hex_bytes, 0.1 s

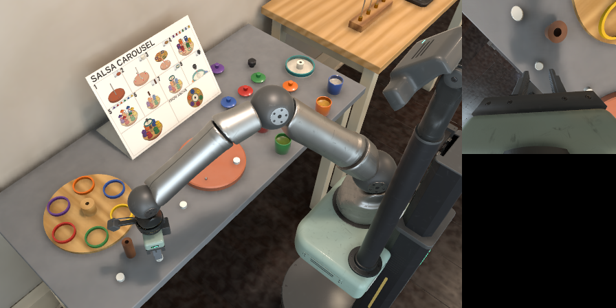R -194 1139 597, 0 100 0, -26 0 97, 40. Base. Camera 1203, 0 78 63, 100 0 0

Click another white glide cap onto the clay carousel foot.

8007FF8A6800800800A1C800800800
